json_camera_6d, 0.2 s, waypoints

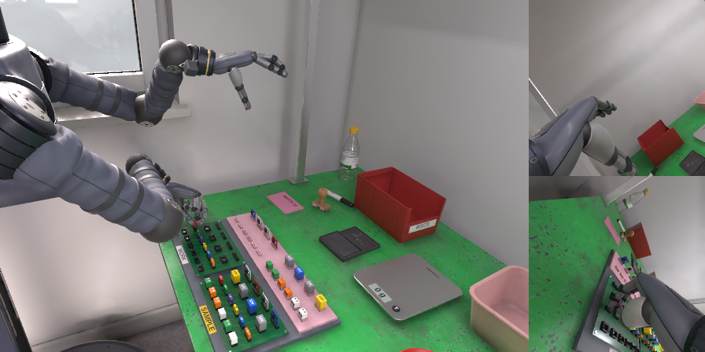R -207 136 1085, 24 97 8, 93 -25 26, 0, tips 13 47 121, 23 50 124, 7 60 127, -10 43 56, -22 42 51. L 1 -213 906, 63 62 47, -75 64 16, 96, tips 15 12 123, 21 -106 124, 4 -106 125, -13 -107 122, -28 -104 102. Base. Camera 1421, 3 -89 -46
{"right": {"position": [-0.207, 0.136, 1.085], "rotation": [-0.270, -0.014, 0.963, 0.933, -0.249, 0.258], "gripper": 0.000, "thumb": [0.013, 0.047, 0.121], "index": [0.023, 0.050, 0.124], "middle": [0.007, 0.060, 0.127], "ring": [-0.010, 0.043, 0.056], "little": [-0.022, 0.042, 0.051]}, "left": {"position": [0.001, -0.213, 0.906], "rotation": [0.201, 0.455, -0.867, -0.749, 0.643, 0.164], "gripper": 0.096, "thumb": [0.015, 0.012, 0.123], "index": [0.021, -0.106, 0.124], "middle": [0.004, -0.106, 0.125], "ring": [-0.013, -0.107, 0.122], "little": [-0.028, -0.104, 0.102]}, "base": [0.000, 0.000, 0.000]}

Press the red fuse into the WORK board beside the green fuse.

{"right": {"position": [-0.207, 0.130, 1.082], "rotation": [-0.280, -0.018, 0.960, 0.931, -0.249, 0.267], "gripper": 0.001, "thumb": [0.016, 0.055, 0.118], "index": [0.022, 0.046, 0.123], "middle": [0.006, 0.045, 0.119], "ring": [-0.010, 0.043, 0.056], "little": [-0.022, 0.042, 0.051]}, "left": {"position": [0.001, -0.212, 0.906], "rotation": [0.201, 0.456, -0.867, -0.749, 0.642, 0.164], "gripper": 0.096, "thumb": [0.015, 0.012, 0.123], "index": [0.021, -0.106, 0.124], "middle": [0.004, -0.106, 0.125], "ring": [-0.013, -0.107, 0.122], "little": [-0.028, -0.104, 0.102]}, "base": [0.000, 0.000, 0.000]}
